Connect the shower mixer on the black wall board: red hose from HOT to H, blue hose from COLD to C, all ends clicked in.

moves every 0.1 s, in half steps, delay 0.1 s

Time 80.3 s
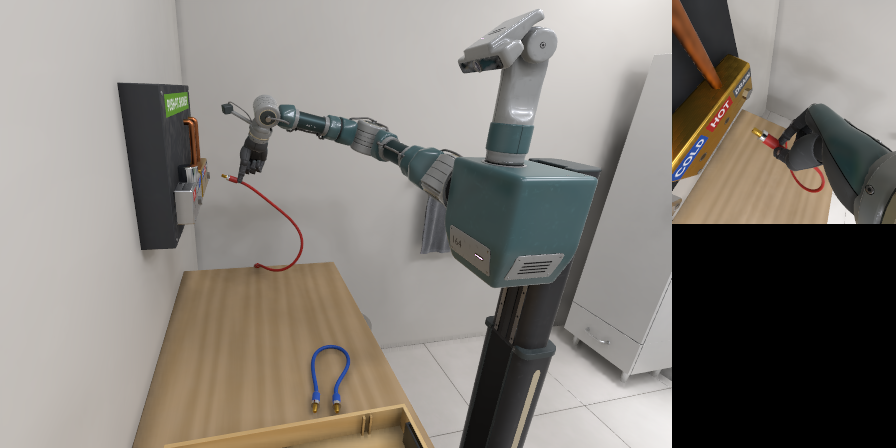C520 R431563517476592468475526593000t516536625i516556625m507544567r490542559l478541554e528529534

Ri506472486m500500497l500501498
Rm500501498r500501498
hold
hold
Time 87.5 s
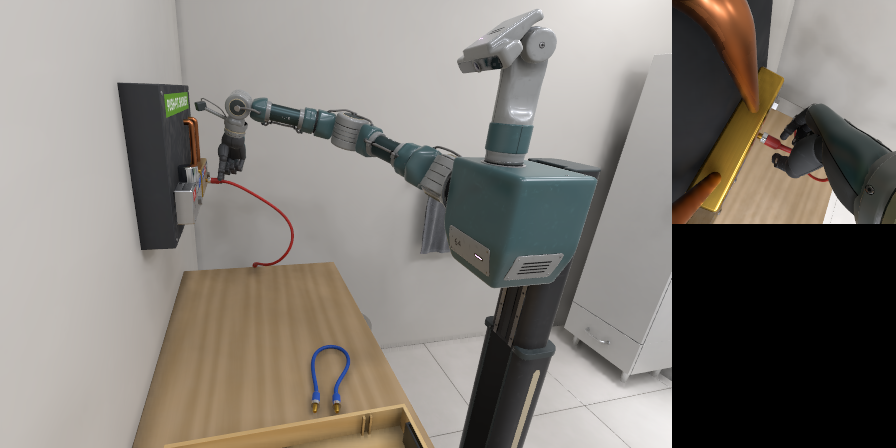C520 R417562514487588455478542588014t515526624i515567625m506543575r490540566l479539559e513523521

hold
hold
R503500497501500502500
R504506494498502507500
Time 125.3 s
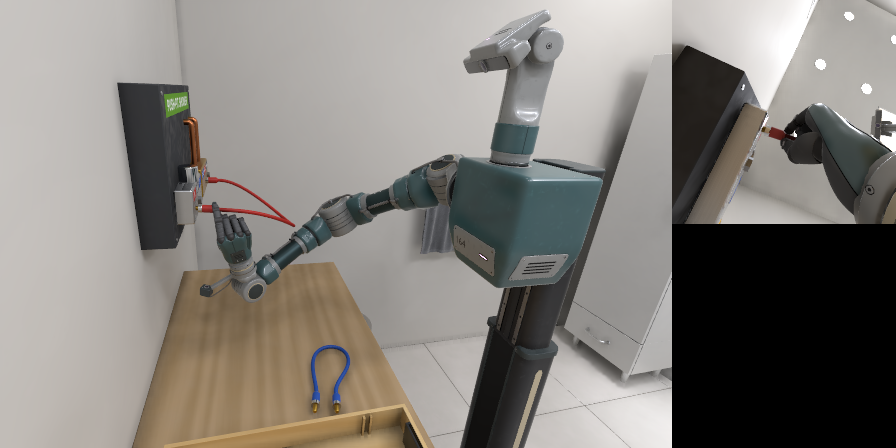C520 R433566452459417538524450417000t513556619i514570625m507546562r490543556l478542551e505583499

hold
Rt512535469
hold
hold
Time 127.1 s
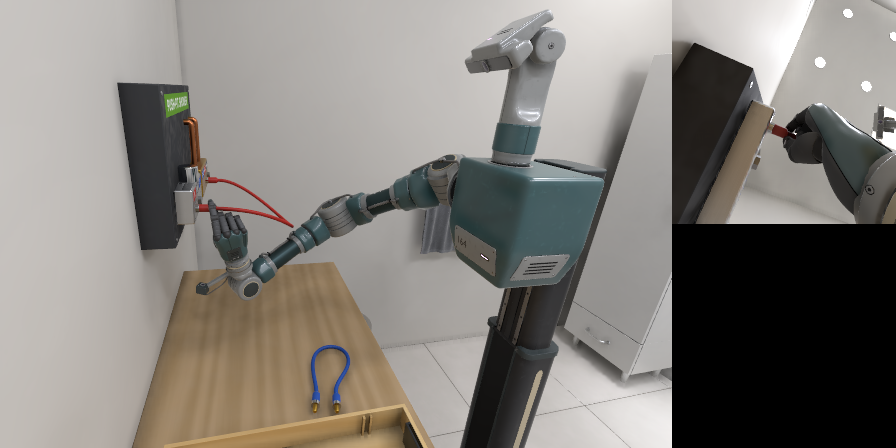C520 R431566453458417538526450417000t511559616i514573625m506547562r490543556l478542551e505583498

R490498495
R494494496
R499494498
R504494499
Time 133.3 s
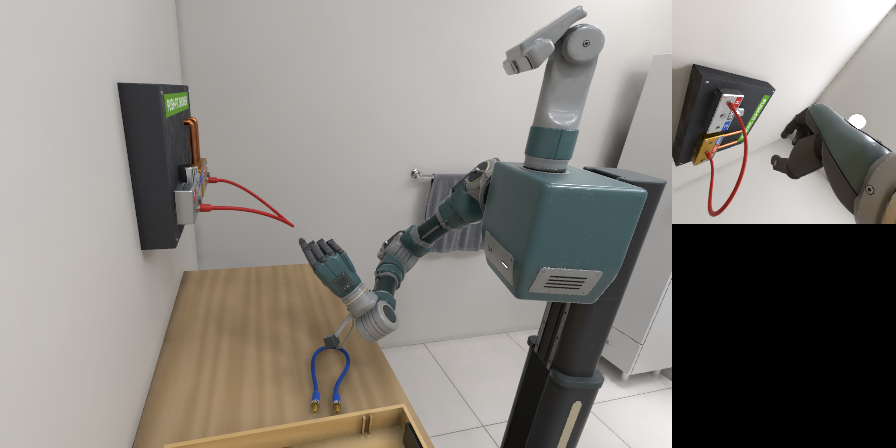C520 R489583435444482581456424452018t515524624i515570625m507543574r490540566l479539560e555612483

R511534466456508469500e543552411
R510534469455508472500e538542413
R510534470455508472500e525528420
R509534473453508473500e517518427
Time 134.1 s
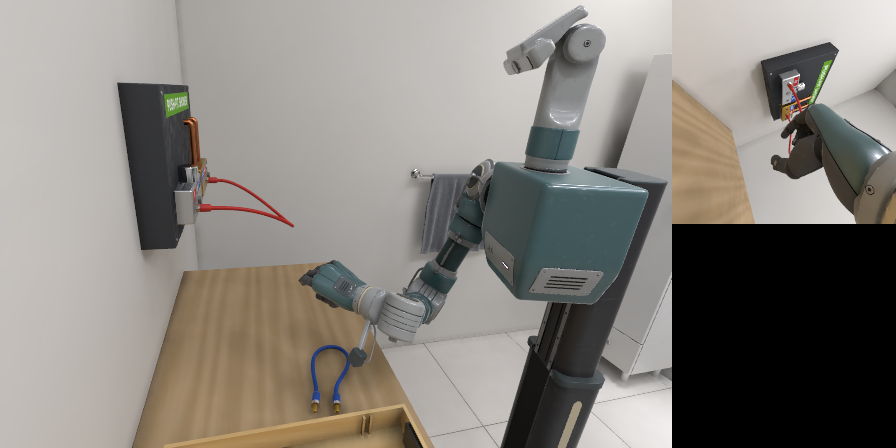C520 R493601423460555574424436507018t515524624i515570625m507543574r490540566l479539560e566623454

R509544479450504480500e506502476
R510546481449504483500e505502492
R511548483449502485500e516504498
R511552485448500486500e528508507
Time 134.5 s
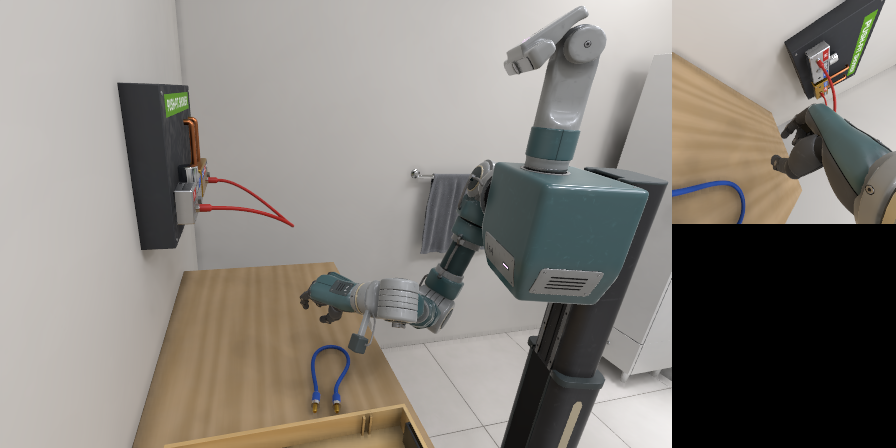C520 R496612418473584548416455532018t515524624i515570625m507543574r490540566l479539560e568623447

R512556487448498487500e542512510
R512562487447496490500e559514514
R512568487447492490500
R511568489452490492500
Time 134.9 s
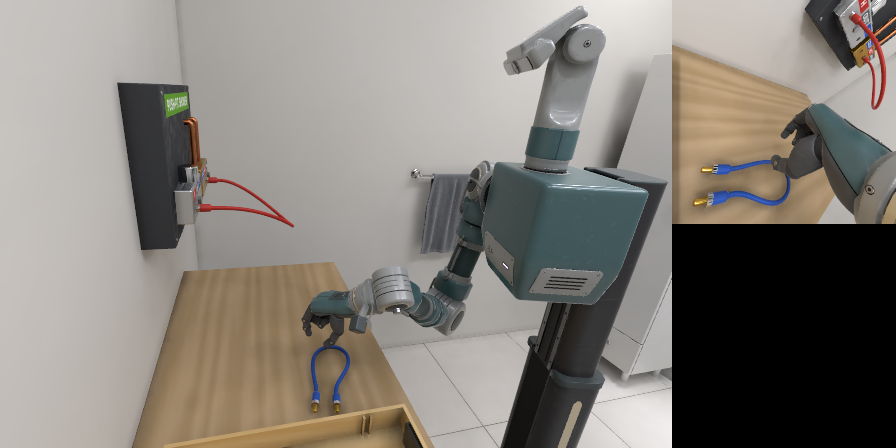C520 R498625414482598511413479544018t515524624i515570625m507543574r490540566l479539560e578626449

R510566492457490495500
R506558493464492496500
R502548495473492497500
R500526496485496499500
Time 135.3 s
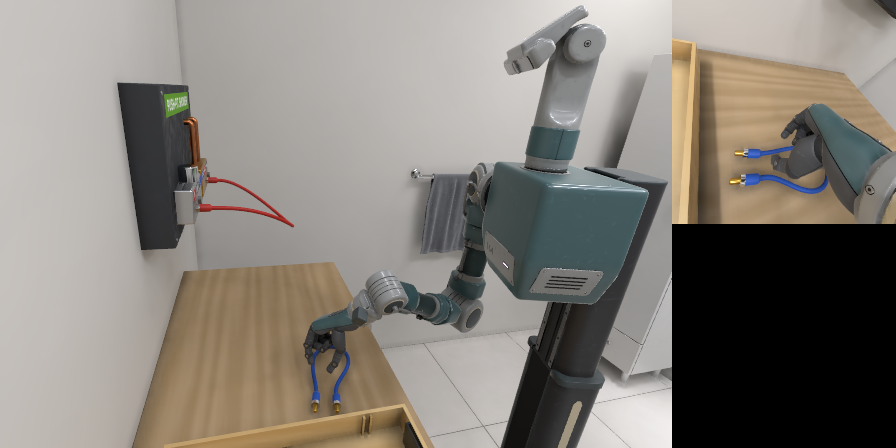C520 R500639411487597478409497542018t515524624i515570625m507543574r490540566l479539560e590628456

R501508497
hold
hold
hold
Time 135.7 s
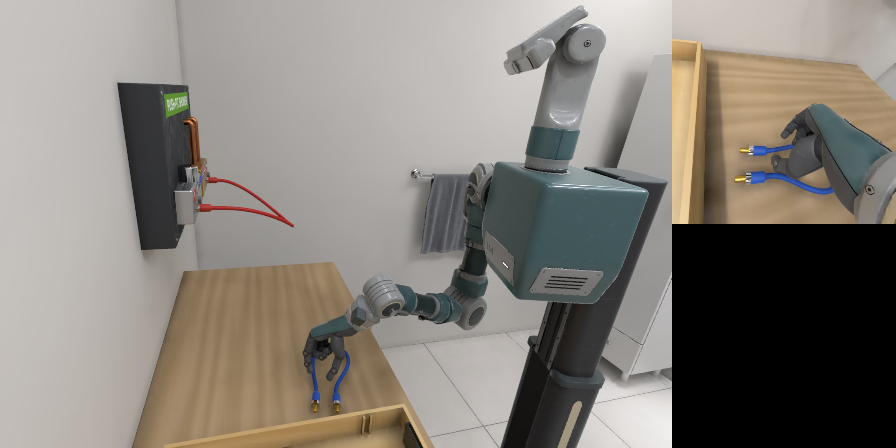C520 R500642410488595471408500540018t515524624i515570625m507543574r490540566l479539560e593628458

hold
R501502497
hold
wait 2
R499510498
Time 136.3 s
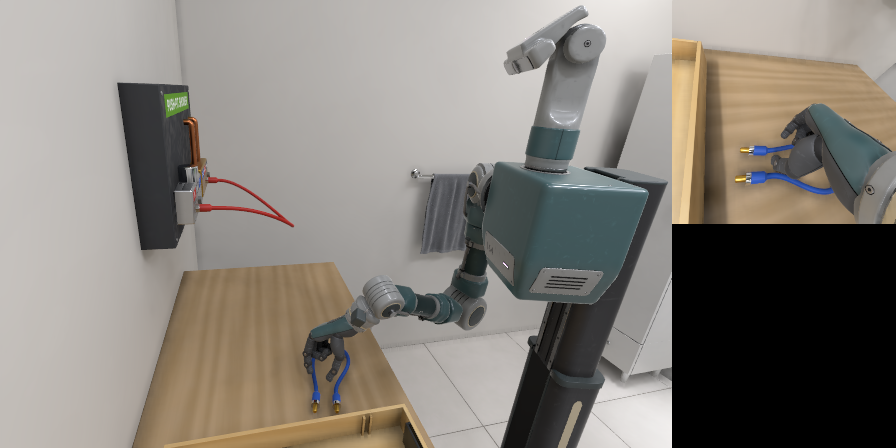C520 R500643410488595471408500540018t515524624i515570625m507543574r490540566l479539560e593628458

R499522496
R498528494
R497530493
R498528490503498501500
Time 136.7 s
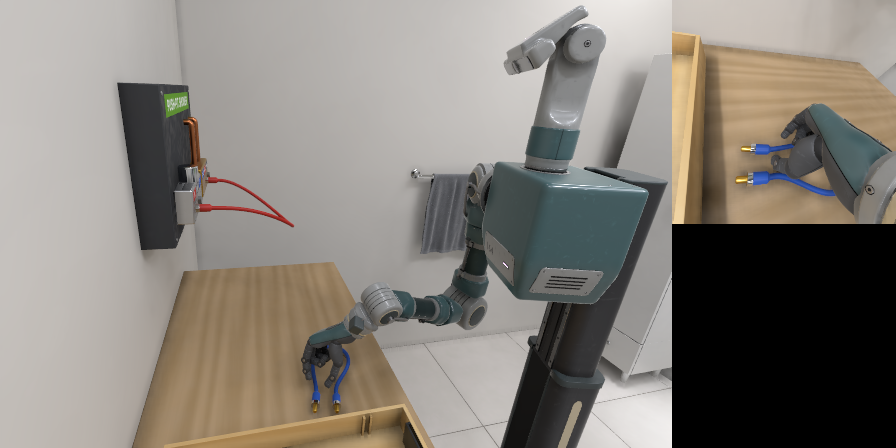C520 R499648409488595471408500540018t515524624i515570625m507543574r490540566l479539560e593628458

R499524492
R500518494500500500500
R500512494
R500506496
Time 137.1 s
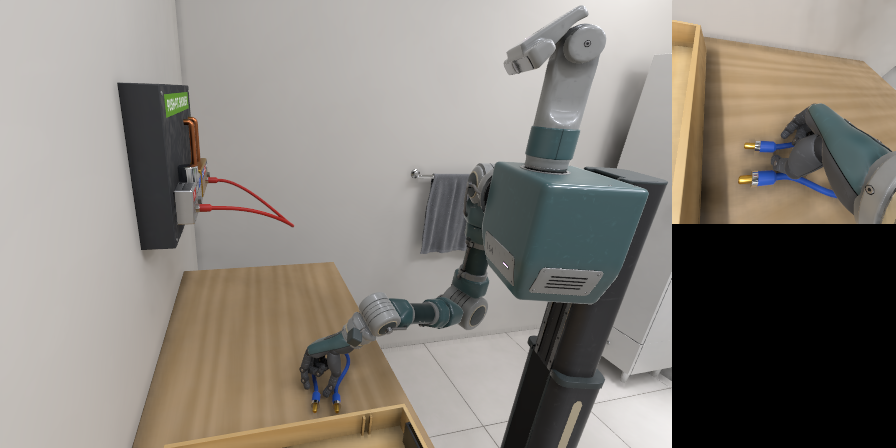C520 R498653408488595472408500540018t515524624i515570625m507543574r490540566l479539560e593628458

hold
hold
R500504496t500504500i500495500
hold
R502504495i500494500
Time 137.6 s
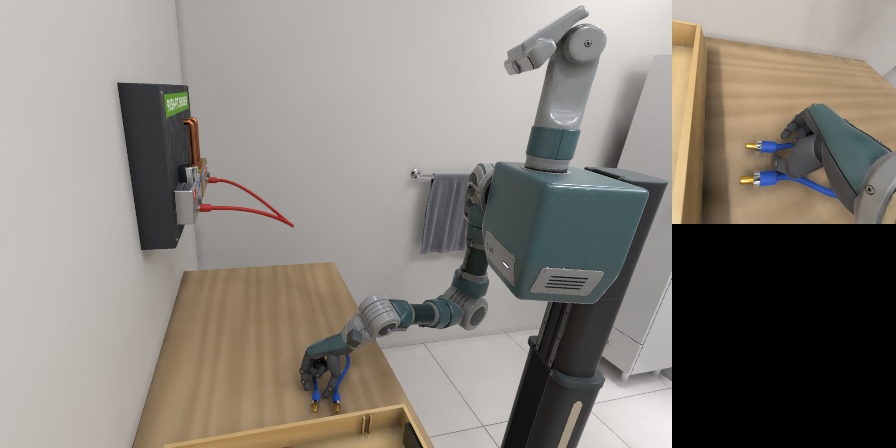C520 R498653408488595472408500539016t514525624i515568626m507543574r490540566l479539560e593628458

Rt501504500i501494500
Rt501504500i501494500
Rt501504500i501494500
Rt500505500i500494500
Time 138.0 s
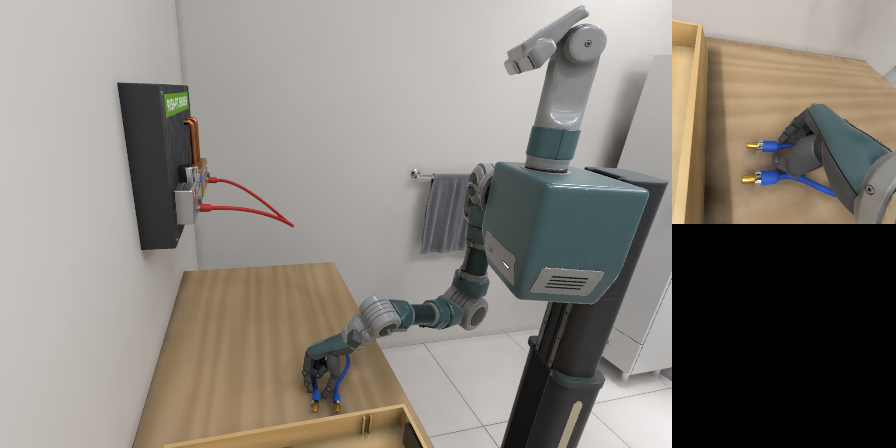C520 R498653407488595472408500539010t515528624i516561626m507543574r490540566l479539560e593628458

Rt500505500i500494500
Rt500506500i501494500
Rt500502499i501493499
Rt500501499i501493498
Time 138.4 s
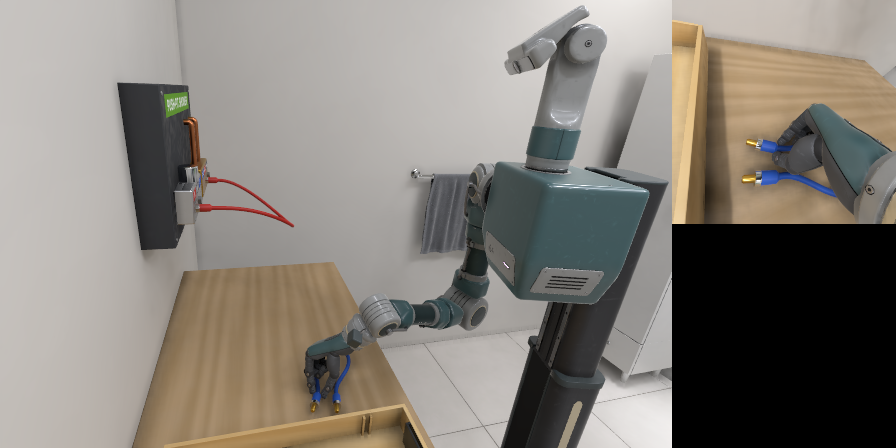C520 R498652407488595472408500539004t515530625i516555626m507543574r490540566l479539560e593628458

Ri501493498
hold
hold
Ri500499500
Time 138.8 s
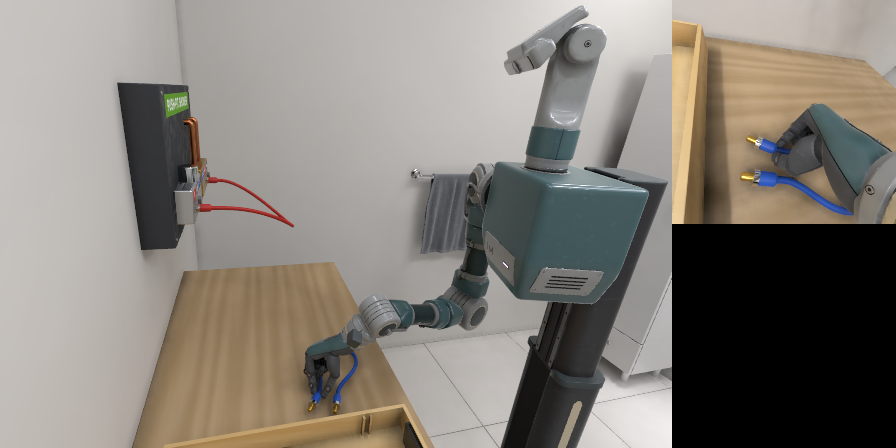C520 R498653407488595472408500539004t516528624i517551625m507543574r490540566l479539560e593628458

Rt502525492i504478490m500500498r500500498l500500499
Rt505544478i509459472m500500497r500500497l501500497
Rt508556462i513450454m500500497r500500497
Rm500500497r500500497l501501497
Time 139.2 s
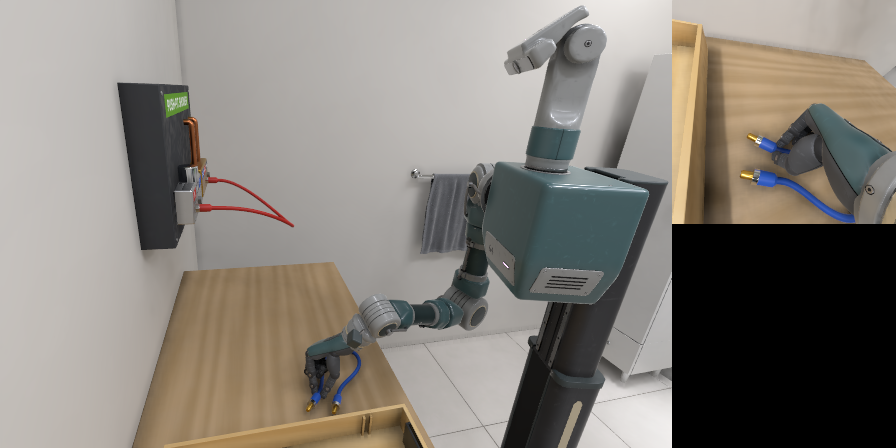C520 R498653407488595472408500539001t516530624i517550625m507544572r490540564l479539558e593628458

R500500500t508555462i513449453m500500497r500500497
R502484499503502503500i514447452m500500497r500500497l500500498
R502464499504504505500m500500497r500500497l500500498
R502444499505506509500t507547469i513448459m500500497l500500498
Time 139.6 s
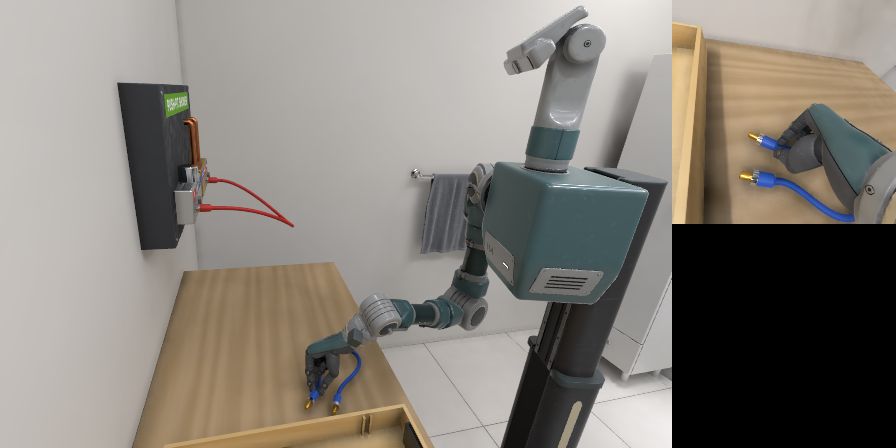C520 R498649408486595473409498541000t516536623i516555626m507544568r490540560l479540554e593628457

R501428504509508512500t506541476i511452467m500500497r500501497l500501498
R499412509513512517500t504535482i509457474m500500497l500501498e488500473
R496398512513514518500t503529487i507463481m500500497r500501497l500501498
R496390517514516520500t504536482i509458475r500501498l500501498
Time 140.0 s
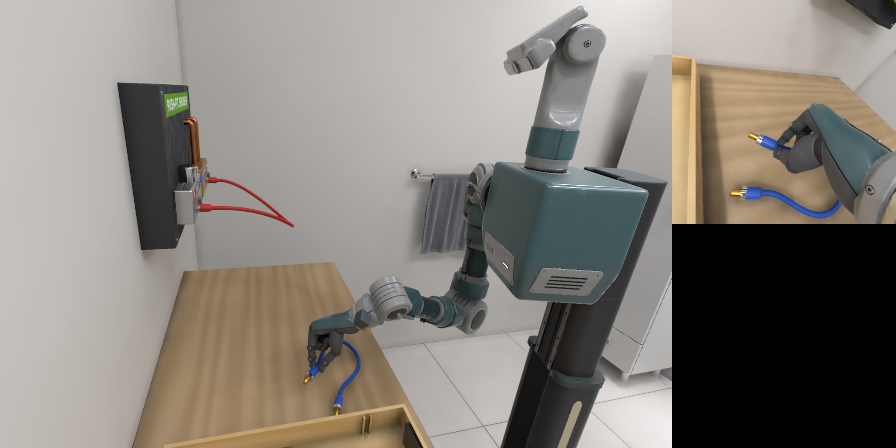C520 R497631410473595483413484548000t516534624i517553626m507544564r490541557l478541552e590628452

R494388524515518522500t505542477i510455469m500501498
R490390530515520524500t506548471i511452463r500502500
R487392535515520522500t508552466i513449457e427488500
R483394541512522521500t509555461i515446450r499502500e418484509
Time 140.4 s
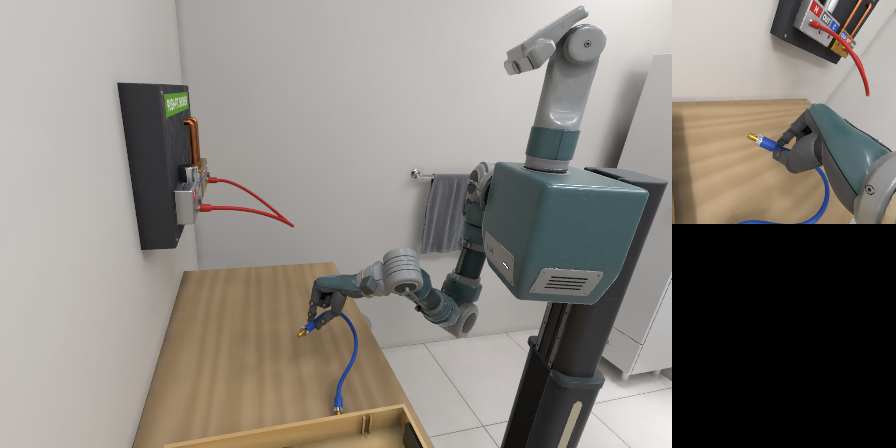C520 R495610416458591496423467555000t516533624i517552626m507545562r490542556l478542551e583627448

R479398546510522522500e425482500
R477400552507520519500t509553461
R474404557506520517500i515443449
R470410563504520516500m500500501
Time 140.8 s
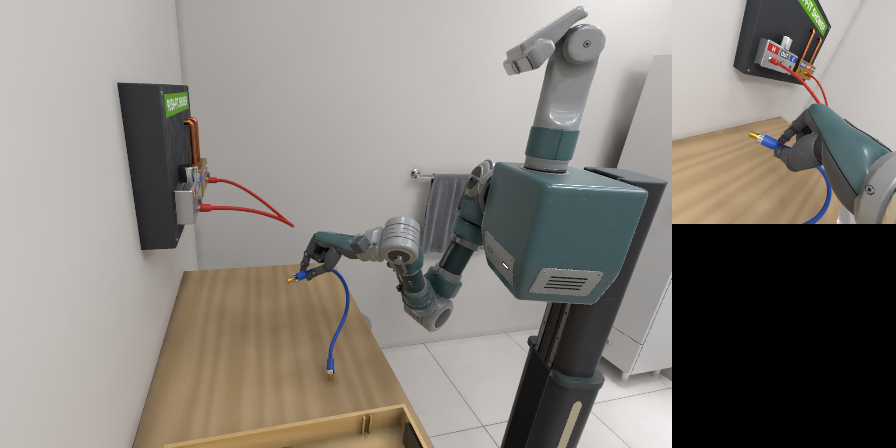C520 R488585430445583511441452565000t515537624i516556626m507545562r490543556l478542550e563622448

R466414568501520515500i515442450
R462420574500520511500
R457428578498520507500
R453438584496520506500i515442450
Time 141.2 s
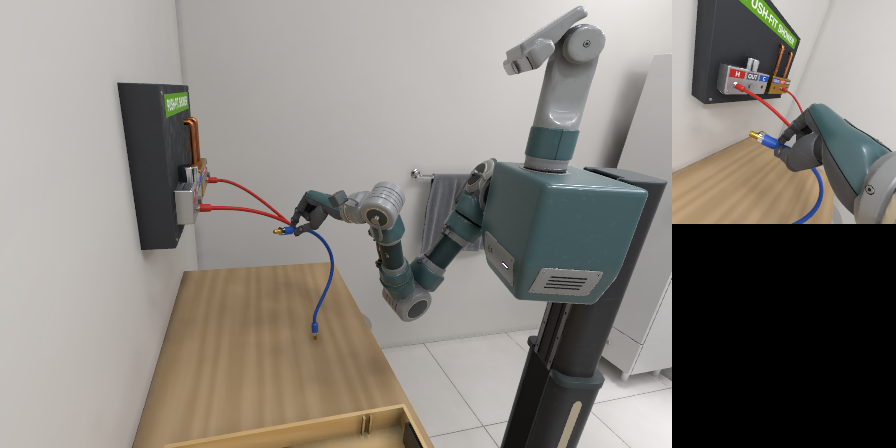C520 R481569444441578518453448572000t515537624i516557626m507545563r490543556l478542550e552616449

R450446587495520504500e442458526
R447454591494518500500i515442450e445456529
R443462594490518497500e449456528
R440474595490516495500i515442450
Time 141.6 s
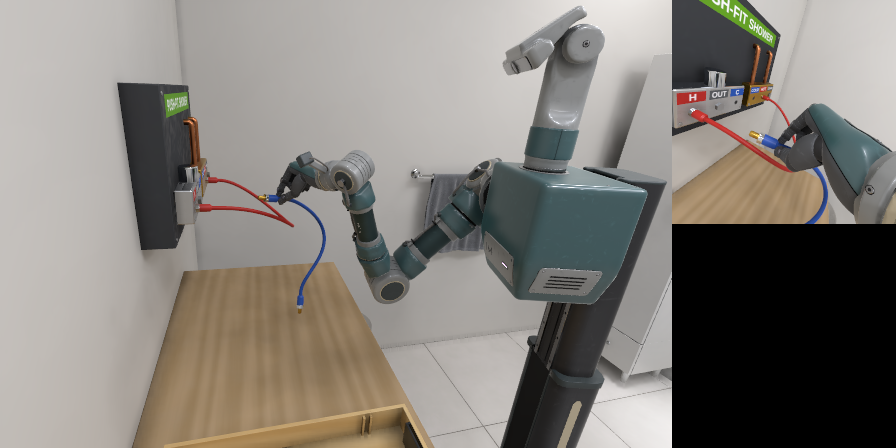C520 R469558464443579522465452580000t515538624i516557626m507545563r490543556l478542550e539607453

R435484595489516493500
R432494592489516489500i515442450
R429502589489514489500
R428512582489512489500i515442450
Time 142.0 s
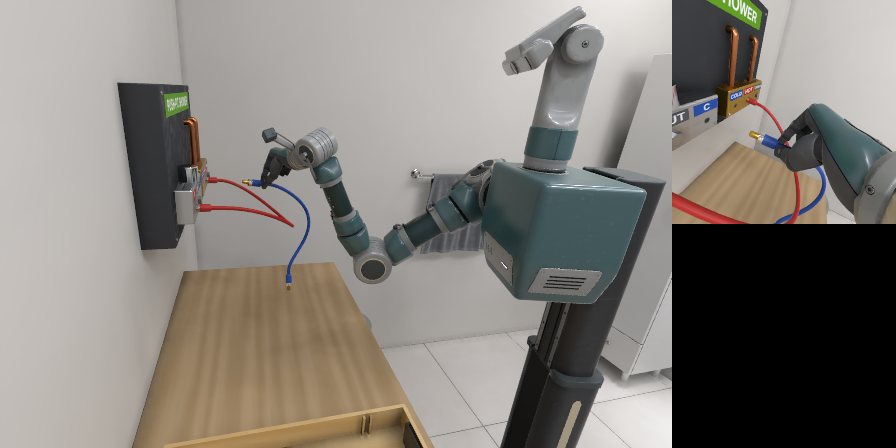C520 R452556488453586521472463589000t515538624i516557626m507545563r490543556l478542550e527594460

R429520574489512489500
R433524555492510490500i515442450
R439524538495506491500
R449520519495504493500i515442450
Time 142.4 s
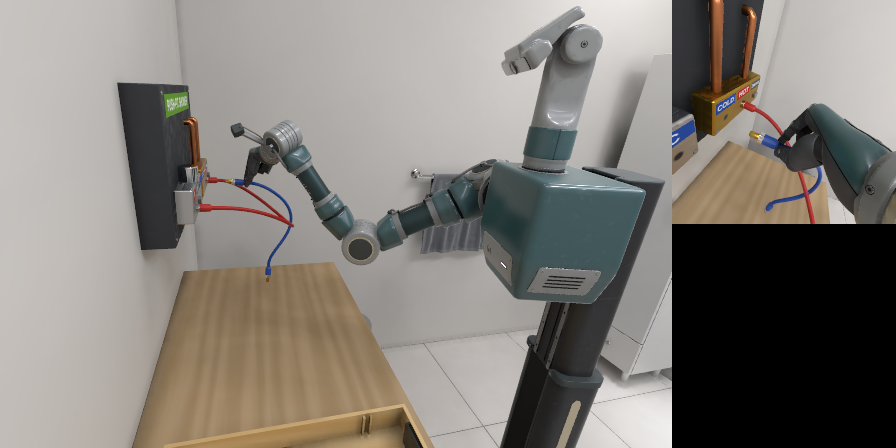C520 R439561500460590518476471593000t515538624i516557626m507545563r490543556l478542550e522586463

R462514506498504494500
R480508497499502498500i515442450
R494502496t509548465i515443453m500500499
Rt507543472i513447462m500501498r500500499
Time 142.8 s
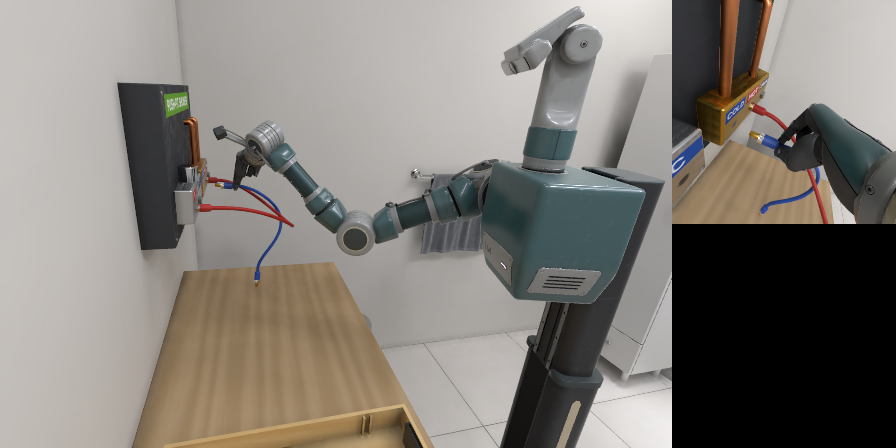C520 R432564502464592516477474594000t515537624i516557626m507545563r490543556l478542550e519580463

Rt506537479i511452470r500501498l500501499
Rt504531484i509458477m500501498
Rt503526488i507464482m500500499
Rt503528488i507465482m500500501
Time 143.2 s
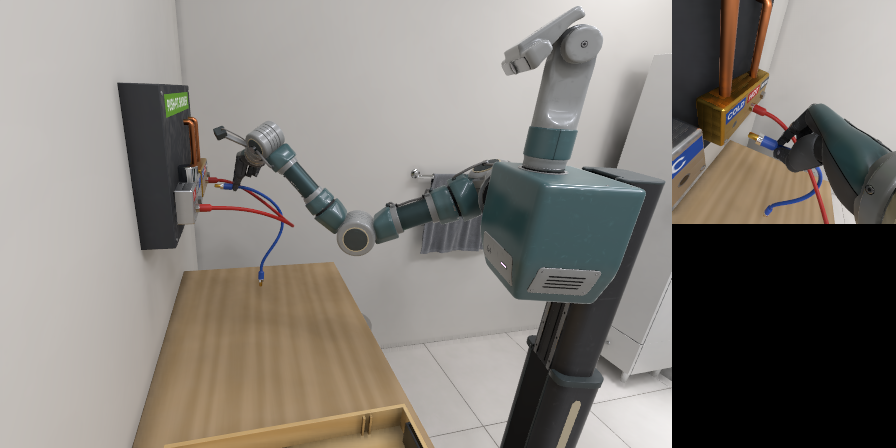C520 R432564502464592516477474594000t515534624i516554626m507546561r490544555l478543550e519580463

R503496497t503530487r500500501l501499501
hold
Rr500499501
R503498497m500499501
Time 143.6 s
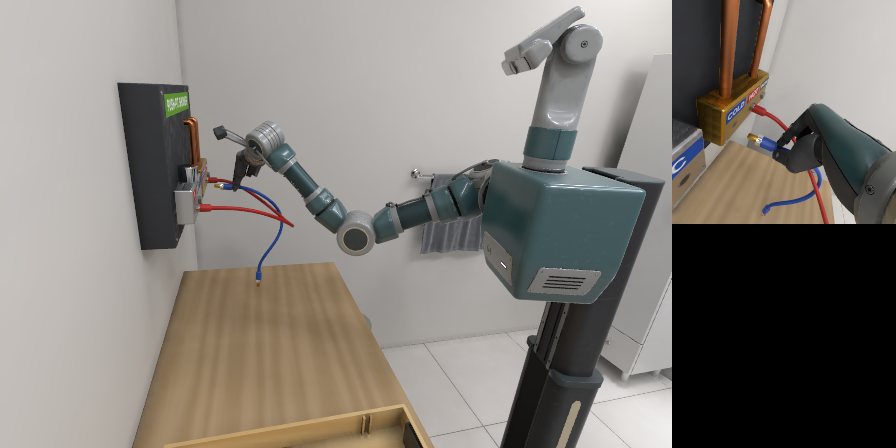C520 R432564502464592516477474594001t516533625i517552626m507546562r490544556l478542550e519580463

hold
hold
hold
hold
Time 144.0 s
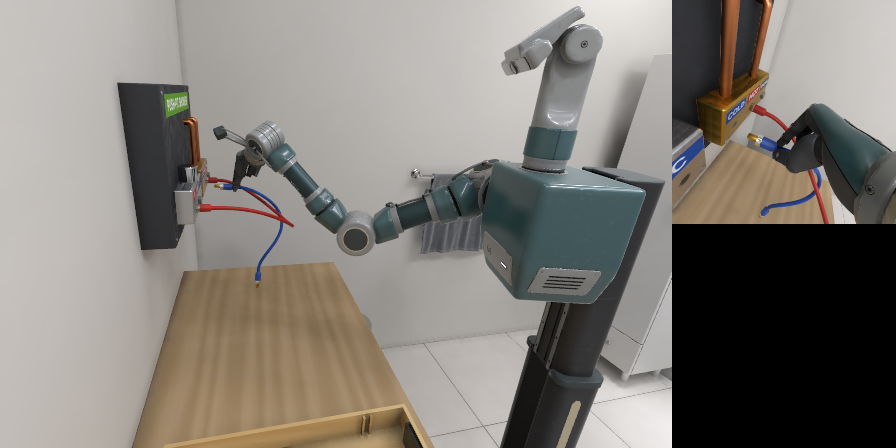C520 R432564502464592516477474594001t516533625i517552626m507545563r490543556l478542550e519580463

hold
hold
hold
hold
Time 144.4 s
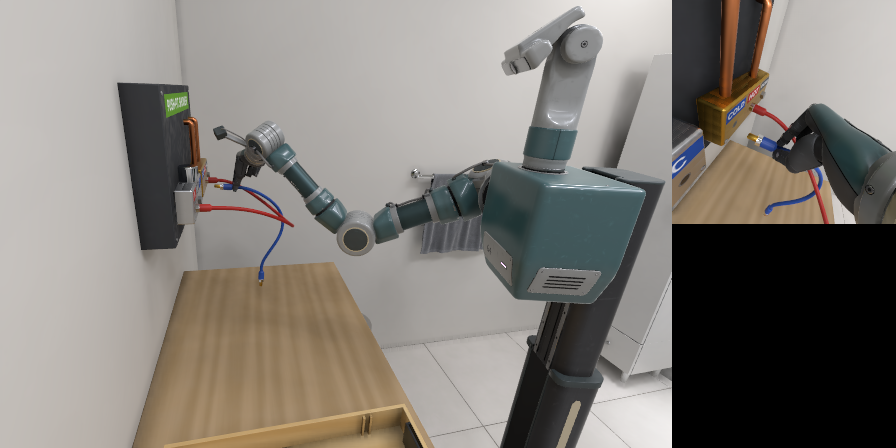C520 R432564502464592516477474594001t516533625i517552626m507545563r490543556l478542550e519580463

hold
hold
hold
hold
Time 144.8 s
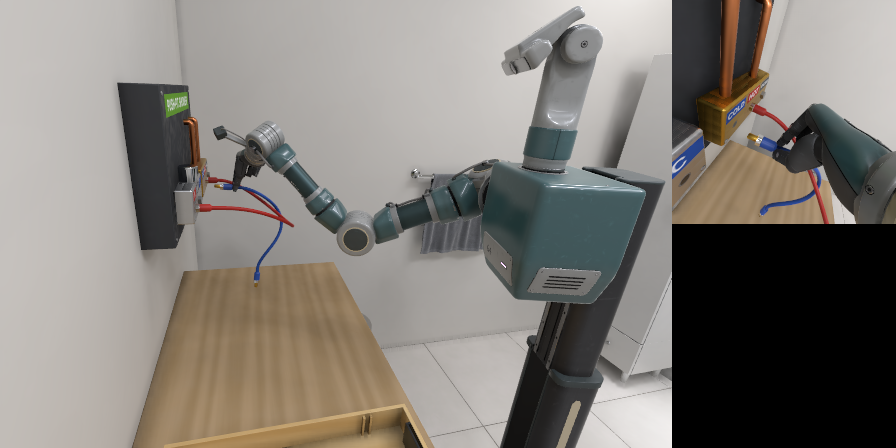C520 R432564502464592516477474594001t516533625i517552626m507545563r490543556l478542550e519580463

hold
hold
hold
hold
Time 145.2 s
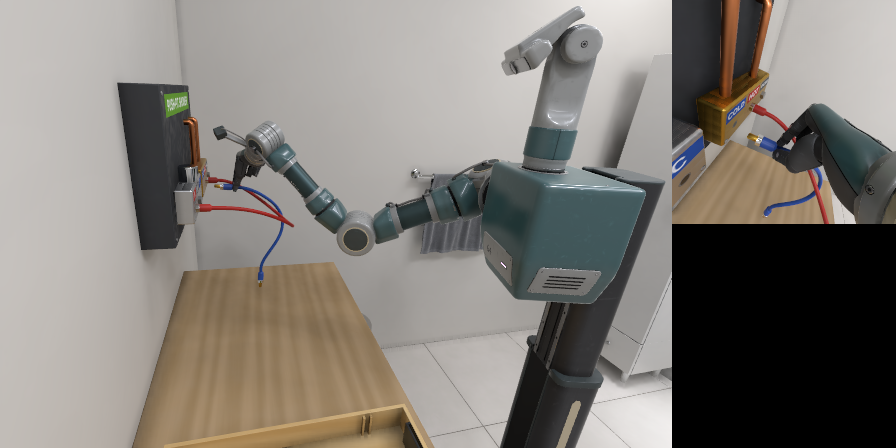C520 R432564502464592516477474594001t516533625i517552626m507545563r490543556l478542550e519580463

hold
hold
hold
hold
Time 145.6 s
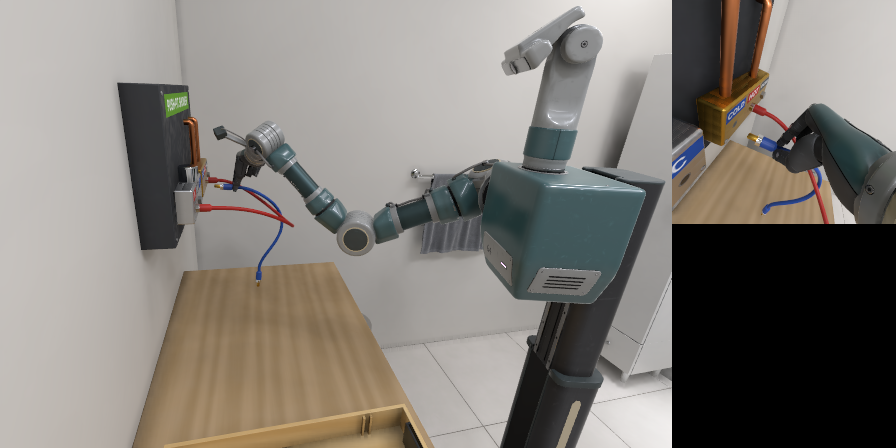C520 R432564502464592516477474594001t516533625i517552626m507545563r490543556l478542550e519580463

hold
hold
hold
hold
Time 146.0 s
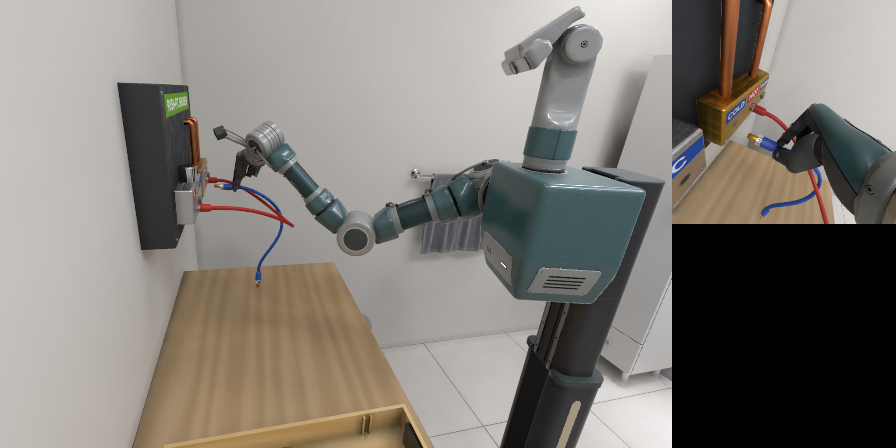C520 R432564502464592516477474594001t516533625i517552626m507545563r490543556l478542550e519580463

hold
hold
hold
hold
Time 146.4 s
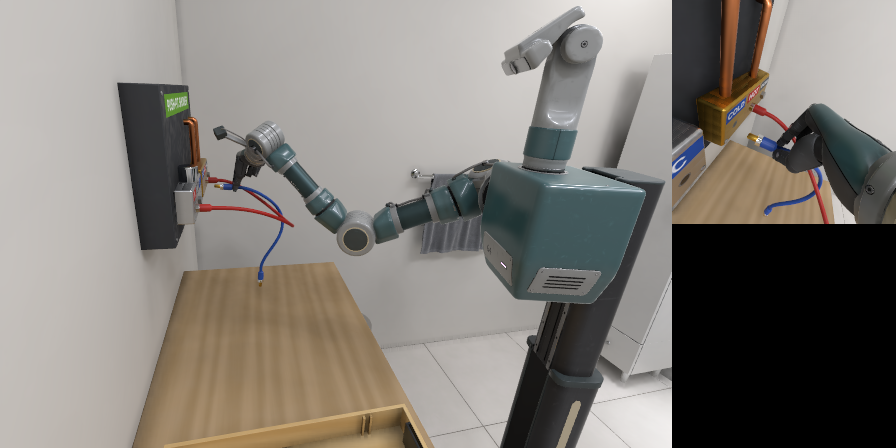C520 R432564502464592516477474594001t516533625i517552626m507545563r490543556l478542550e519580463

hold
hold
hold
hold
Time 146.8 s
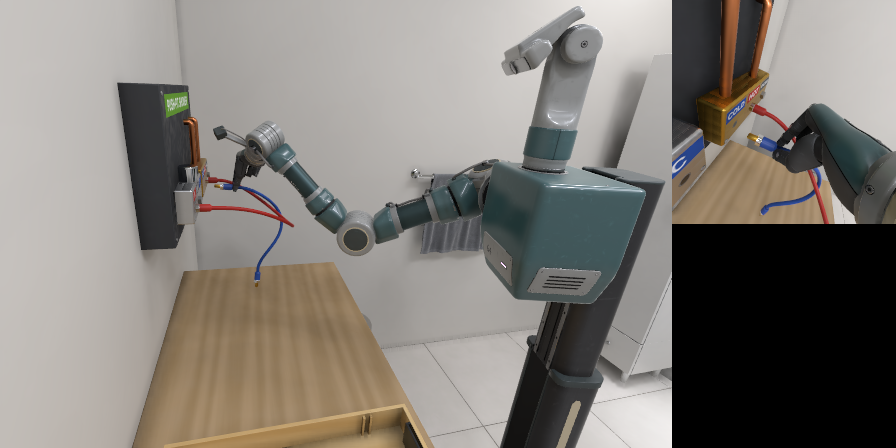C520 R432564502464592516477474594001t516533625i517552626m507545563r490543556l478542550e519580463

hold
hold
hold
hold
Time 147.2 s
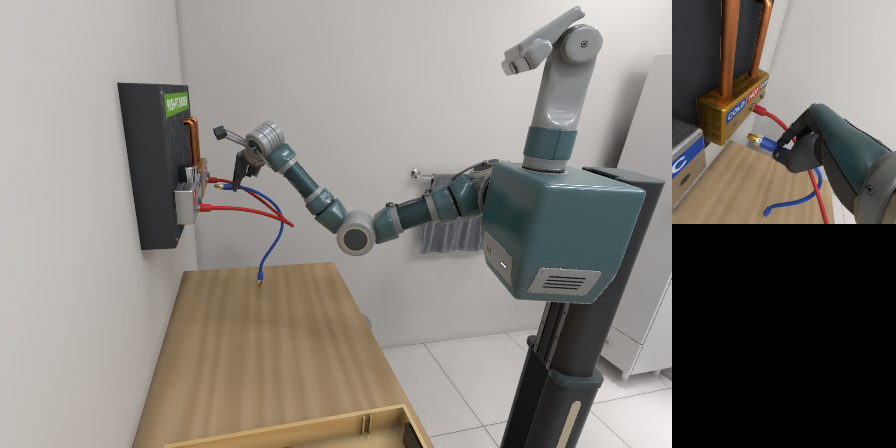C520 R432564502464592516477474594001t516533625i517552626m507545563r490543556l478542550e519580463

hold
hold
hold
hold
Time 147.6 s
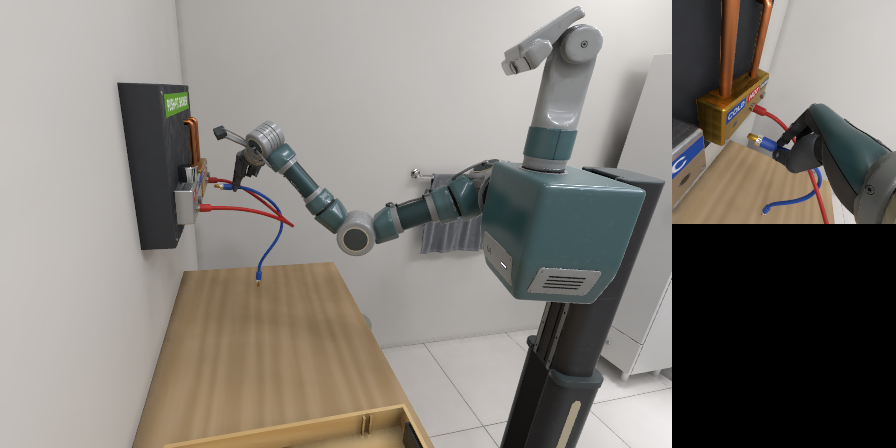C520 R432564502464592516477474594001t516533625i517552626m507545563r490543556l478542550e519580463

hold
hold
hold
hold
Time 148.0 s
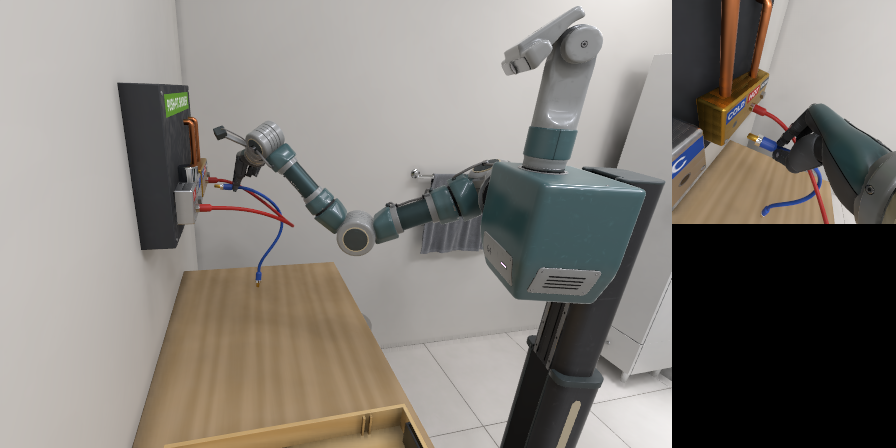C520 R432564502464592516477474594001t516533625i517552626m507545563r490543556l478542550e519580463

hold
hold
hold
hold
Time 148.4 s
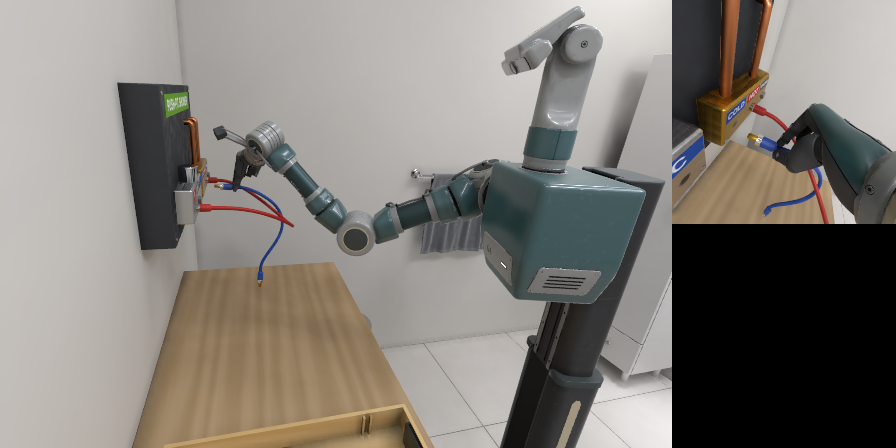C520 R432564502464592516477474594001t516533625i517552626m507545563r490543556l478542550e519580463

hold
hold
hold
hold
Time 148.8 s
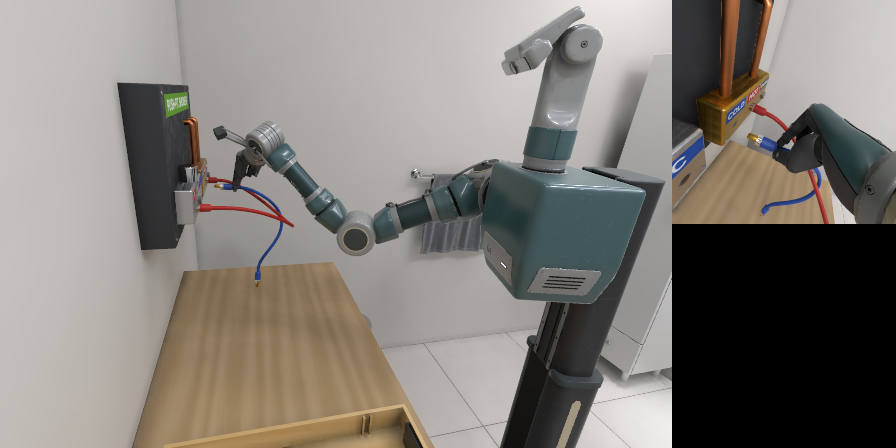C520 R432564502464592516477474594001t516533625i517552626m507545563r490543556l478542550e519580463

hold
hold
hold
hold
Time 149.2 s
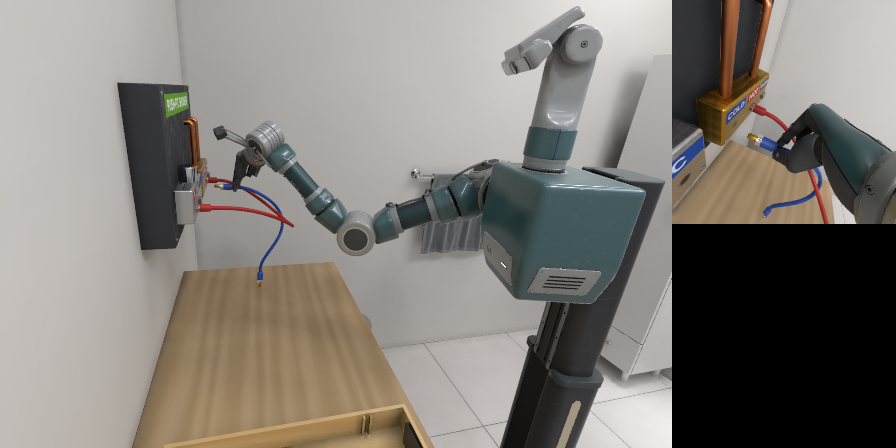C520 R432564502464592516477474594001t516533625i517552626m507545563r490543556l478542550e519580463

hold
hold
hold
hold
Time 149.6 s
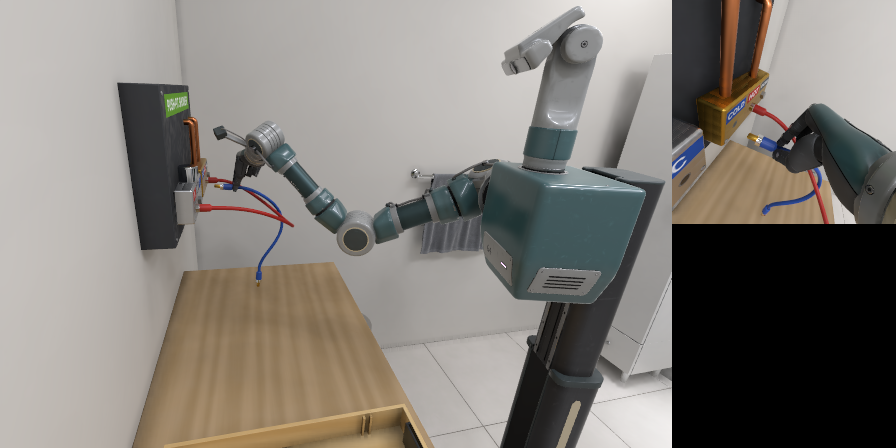C520 R432564502464592516477474594001t516533625i517552626m507545563r490543556l478542550e519580463

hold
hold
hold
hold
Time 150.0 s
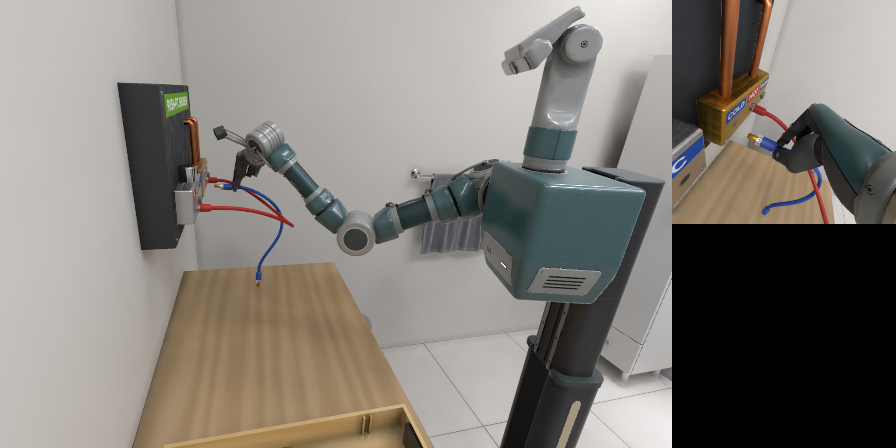C520 R432564502464592516477474594001t516533625i517552626m507545563r490543556l478542550e519580463

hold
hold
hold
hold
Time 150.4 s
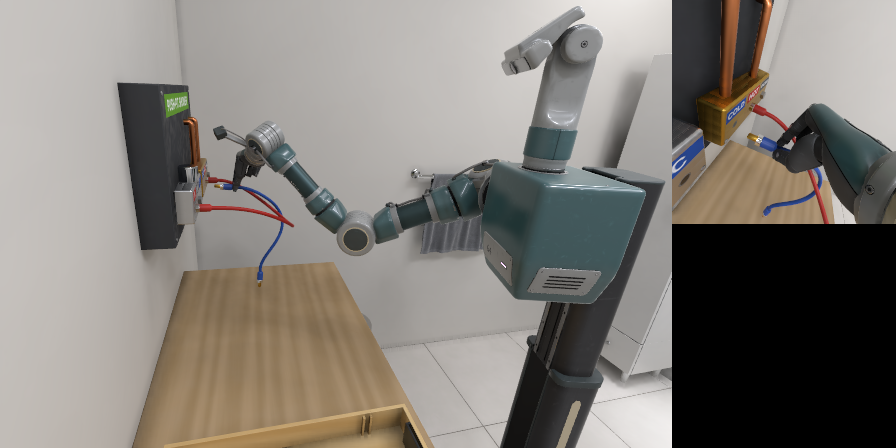C520 R432564502464592516477474594001t516533625i517552626m507545563r490543556l478542550e519580463

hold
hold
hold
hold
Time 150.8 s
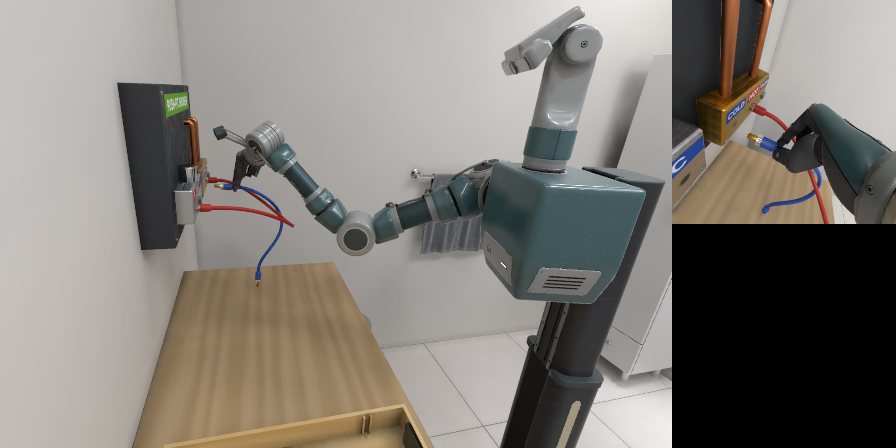C520 R432564502464592516477474594001t516533625i517552626m507545563r490543556l478542550e519580463

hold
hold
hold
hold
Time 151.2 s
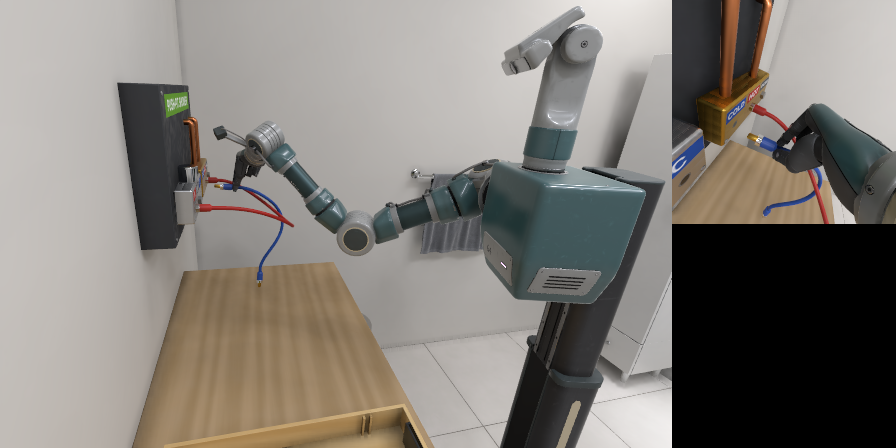C520 R432564502464592516477474594001t516533625i517552626m507545563r490543556l478542550e519580463

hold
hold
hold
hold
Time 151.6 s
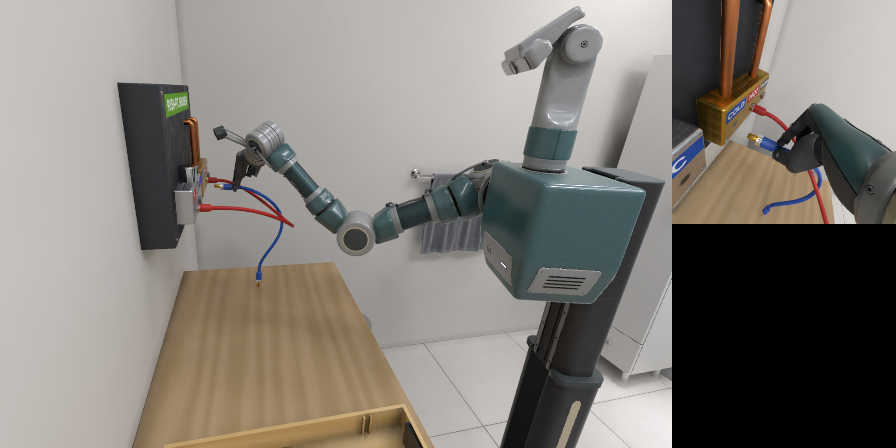C520 R432564502464592516477474594001t516533625i517552626m507545563r490543556l478542550e519580463

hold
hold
R493496498501502497500
R483494500502506493500
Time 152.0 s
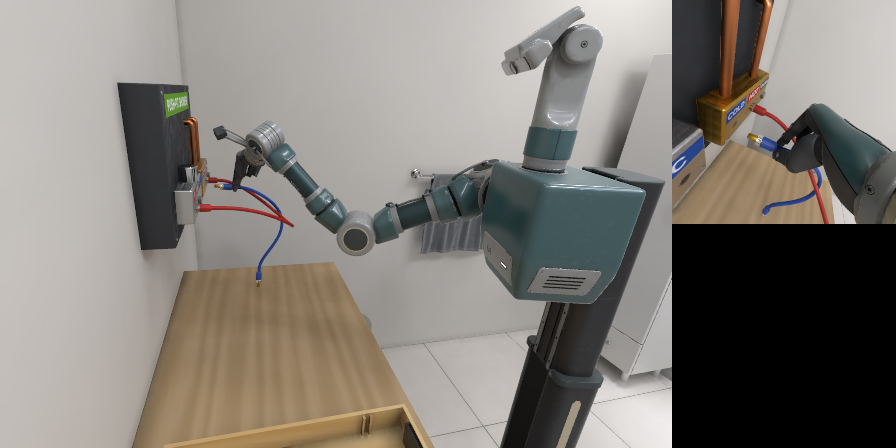C520 R432564502464592516477474594001t516533625i517552626m507545563r490543556l478542550e519580463

R481494501504506492500
R482494498502506493500
R486496497500504496500
R490496497501502497500t504536483i508462477
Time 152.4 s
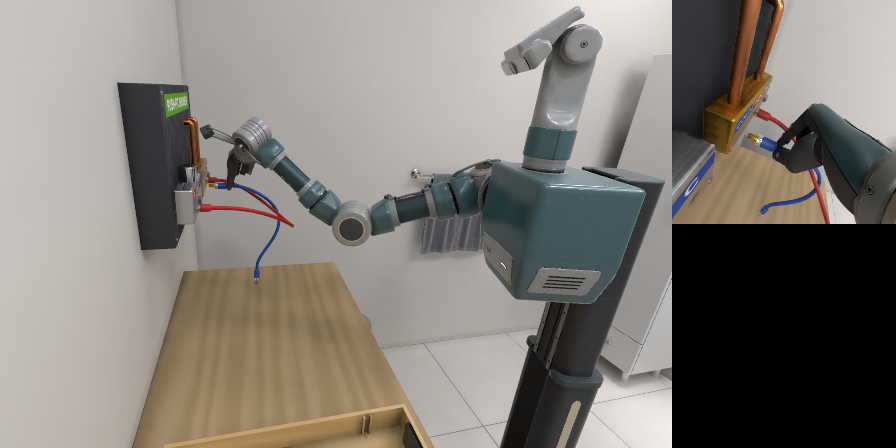C520 R427563502470593519480474594001t516533625i517552626m507545563r490543556l478542550e516573463

R497498497t505541478i510458471
Rt506546473i511454465
Rt507550468i512450459
Rt508553463i514447453
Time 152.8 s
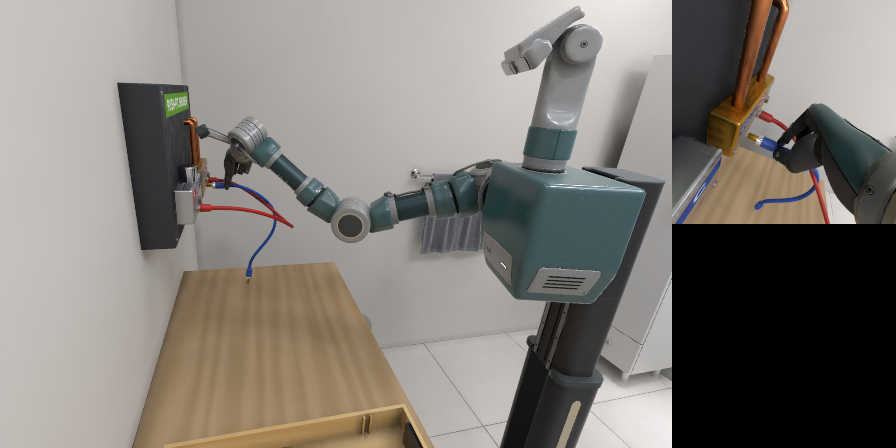C520 R426563502471594520480474594000t516534624i516553626m507545563r490543556l478542550e515571463

Rt509554460i515445449
Rt509553461
Ri515444449
Ri515443450
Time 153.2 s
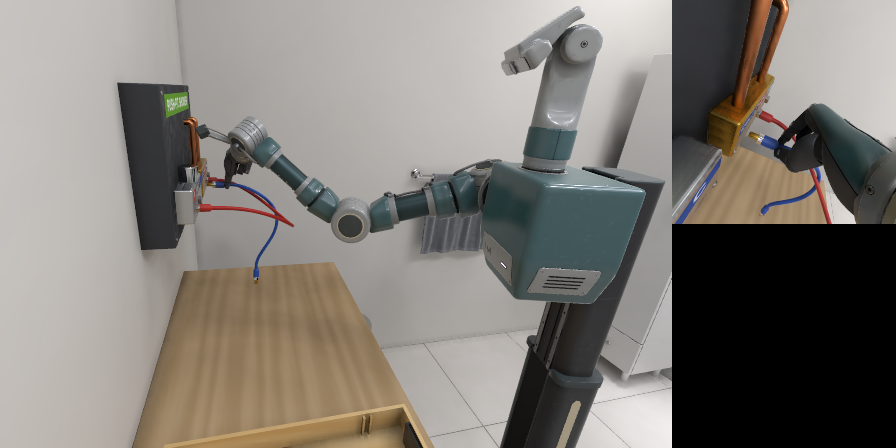C520 R426563502470594520480474594000t515537624i516556626m507545563r490543556l478542550e515571463

hold
hold
Ri515442450
hold
